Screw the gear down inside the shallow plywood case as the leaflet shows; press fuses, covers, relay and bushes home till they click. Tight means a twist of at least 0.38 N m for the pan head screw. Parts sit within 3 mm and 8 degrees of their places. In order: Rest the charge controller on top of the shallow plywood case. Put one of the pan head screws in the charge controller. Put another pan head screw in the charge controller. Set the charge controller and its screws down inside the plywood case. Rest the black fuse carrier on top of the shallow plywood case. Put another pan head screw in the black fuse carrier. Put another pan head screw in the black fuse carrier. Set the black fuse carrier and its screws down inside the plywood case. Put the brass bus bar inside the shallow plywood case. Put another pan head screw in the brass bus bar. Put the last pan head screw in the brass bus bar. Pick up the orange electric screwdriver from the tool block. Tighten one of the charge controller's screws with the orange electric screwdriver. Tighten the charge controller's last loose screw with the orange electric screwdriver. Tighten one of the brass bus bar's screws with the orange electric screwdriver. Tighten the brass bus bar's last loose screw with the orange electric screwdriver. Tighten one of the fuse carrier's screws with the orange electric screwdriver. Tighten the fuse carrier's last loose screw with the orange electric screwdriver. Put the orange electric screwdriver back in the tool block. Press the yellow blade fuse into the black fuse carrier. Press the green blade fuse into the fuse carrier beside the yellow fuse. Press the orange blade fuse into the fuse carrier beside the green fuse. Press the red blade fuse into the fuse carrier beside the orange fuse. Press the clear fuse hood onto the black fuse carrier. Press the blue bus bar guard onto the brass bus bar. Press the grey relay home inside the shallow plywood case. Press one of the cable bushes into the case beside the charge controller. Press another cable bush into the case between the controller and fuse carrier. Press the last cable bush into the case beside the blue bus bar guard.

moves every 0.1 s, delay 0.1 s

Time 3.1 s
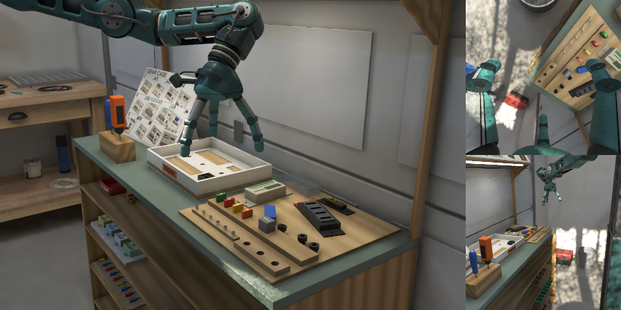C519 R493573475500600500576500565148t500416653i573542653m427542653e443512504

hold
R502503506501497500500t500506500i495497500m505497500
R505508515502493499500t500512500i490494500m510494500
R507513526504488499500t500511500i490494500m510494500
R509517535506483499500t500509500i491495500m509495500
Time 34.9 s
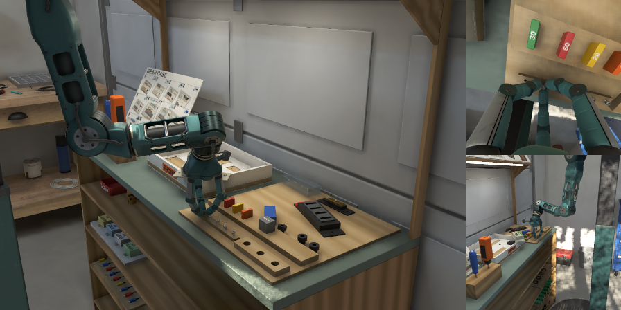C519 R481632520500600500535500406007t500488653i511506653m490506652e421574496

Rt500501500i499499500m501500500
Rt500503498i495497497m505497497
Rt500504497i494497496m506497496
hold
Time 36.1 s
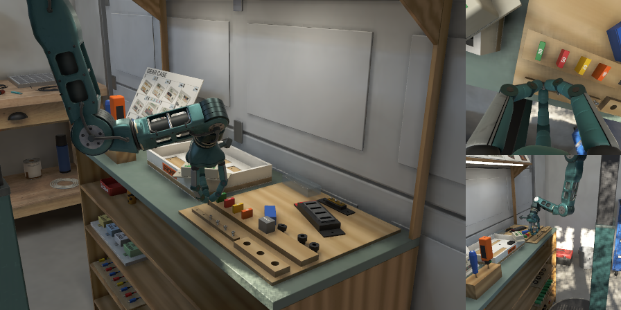C519 R484622529504600504542502409005t500489652i510506652m491505652e425573498

R500474544506489498500
R495473545506488498500
R490474545505487498500
R486475544505486498500
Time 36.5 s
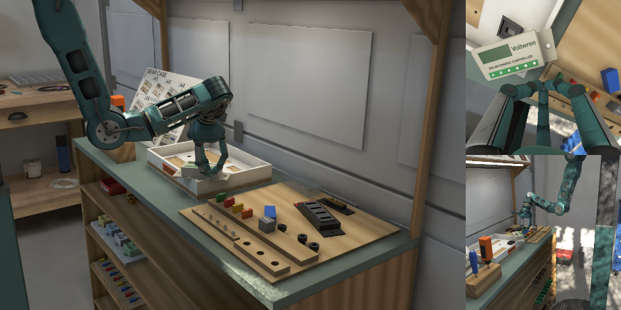C519 R483611549506599512557507418005t500489652i510506652m491505652e430572503

R482476544505486499500
R478477543504486499500
R474480541503484497500
R470484539501483496500
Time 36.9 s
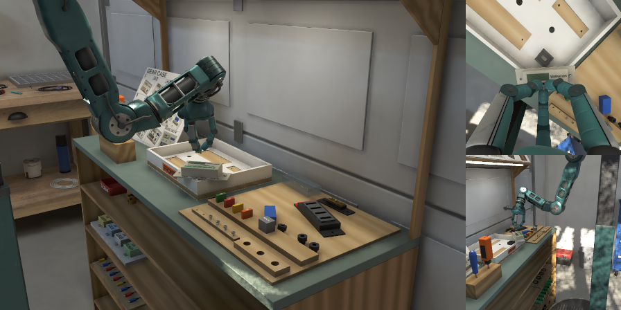C519 R473601567506598518574508433005t500489652i510506652m491505652e432570511

R465492535497483492500
R465504527493483488500
R474520509488484483500
R486532490485488481500
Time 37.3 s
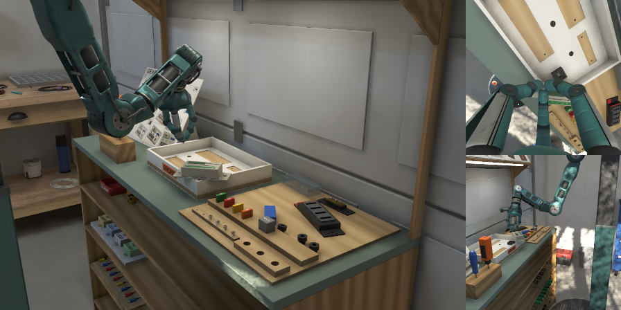C519 R460603578519598510588487454005t500489652i510506652m491505652e426570517

R494533477485491483500
R497528472487493487500
R497521476491496492500
R496514483494498497500
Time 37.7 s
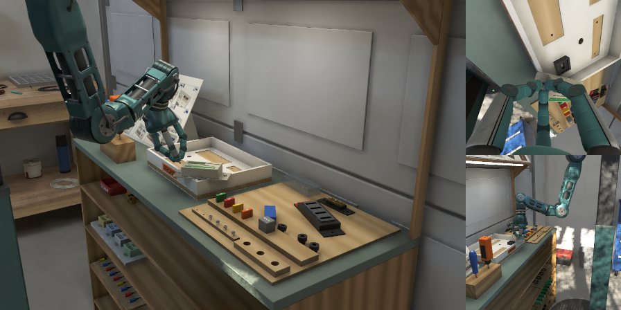C519 R459615567538592495587462469005t500489652i510506652m491505652e418573511

R497507491
hold
hold
R500500500
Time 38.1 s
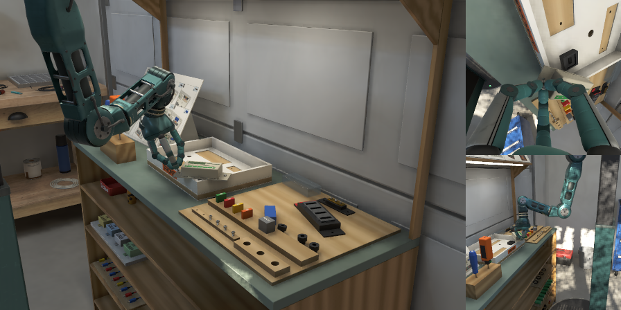C519 R458617565539592493587461470005t500489652i510506652m491505652e417573509

R500501500500501500500
R500502502500502500500
R501503503500503500500
R502504503
R502505502500501500500
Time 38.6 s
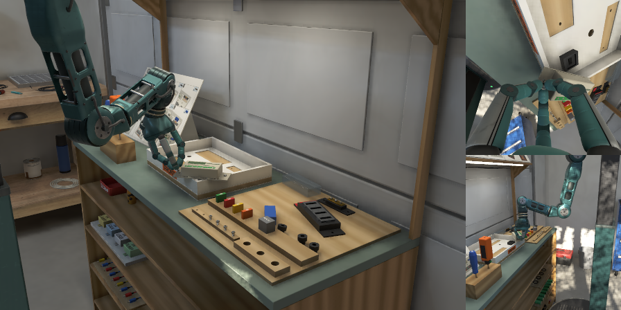C519 R458618566539592492586461468005t500489652i510506652m491505652e418573510

R502504501500501500500
R502504499
hold
hold
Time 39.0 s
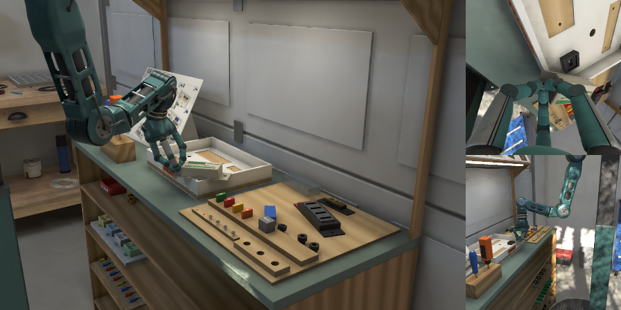C519 R459620566538592491586461467005t500489652i510506652m491505652e418573510

hold
Rt500502499i498499499m502498499
Rt500499500i499500500m501500500
Ri501500500m499500500
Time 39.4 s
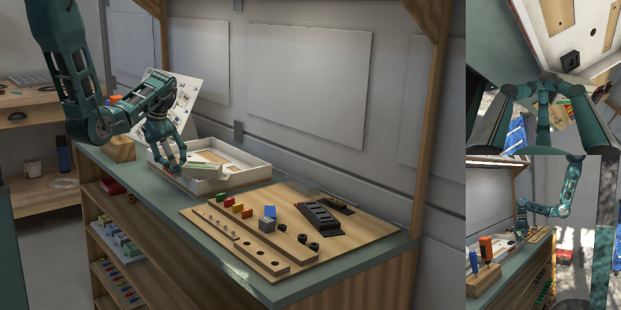C519 R459620566538592492586461467005t500489652i510506652m491505652e418573510

Rt500498500i501501500m498501500
Rt500498500i502501500
Rm498501500
Ri502501500
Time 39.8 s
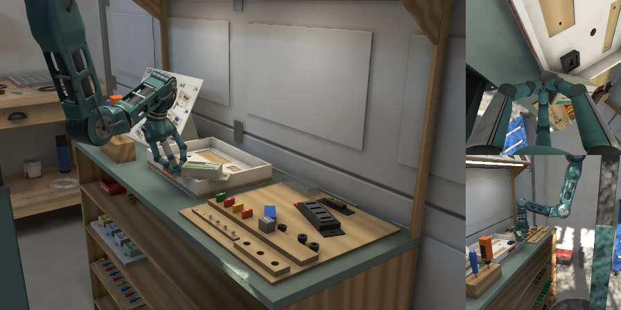C519 R459620566538592492586461467009t500487652i511507652m489506652e418573510

hold
R499497501t500495500i506503500m496502500
R497492501t500489500i512507500m491505500
R497486501500502500500t500485500i514508500m486508500
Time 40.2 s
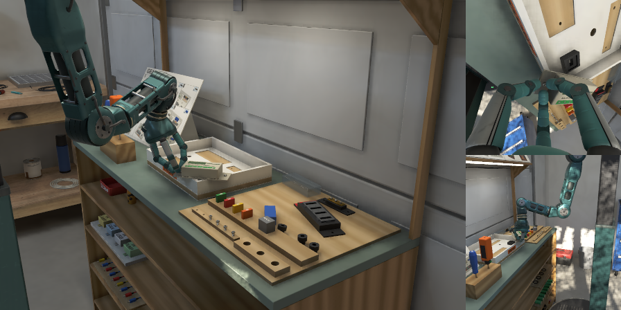C519 R459619566538592492586461467016t500483652i515509652m486508652e418573510

R499481500501505501500t500483500i515509500m484509500
R503481499502509502500t500482500i515509500m483510500
R507485497504513501500t500482500i516509500m483510500
R509489497506516501500t500482500i516509500m483510500
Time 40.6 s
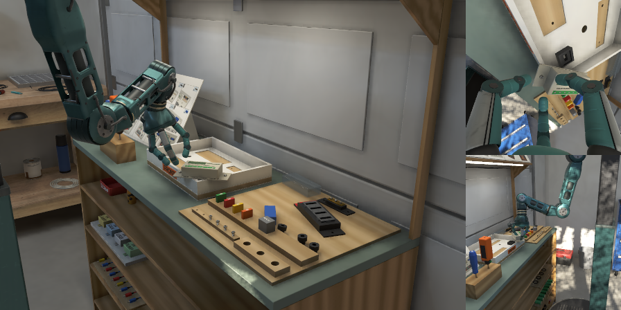C519 R459612566536593490583463458058t500462653i533519652m468518652e419573511

R509493496508518501500t500485500i513508500m486508500
R508495496509518501500
R508496496510518501500
R509497496510517501500
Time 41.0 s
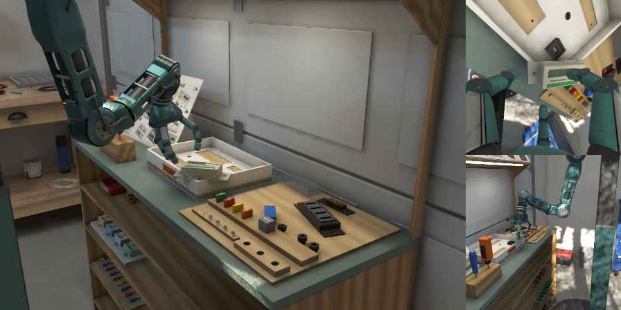C519 R463608564532594493569471433093t500445653i547527652m453527653e419573508

R509499496509517501500
R510499497508518502500
R510500497508518504500
R510500496507518505500
